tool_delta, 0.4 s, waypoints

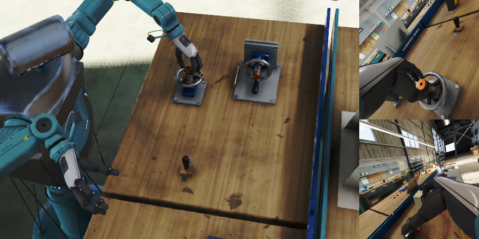R -243 1067 724, 84 49 -21, -14 -18 -97, 96, tips 15 -12 123, 21 106 124, 4 106 125. L -61 1371 1458, -1 100 0, -81 -1 59, 34, tips 15 -22 124, 24 -71 125, 7 -71 125. Base. Camera 1507, -5 75 66, 100 7 0

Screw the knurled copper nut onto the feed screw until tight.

R500500500 L499499499500500407501t500500500i500501500m500500500 B500500500
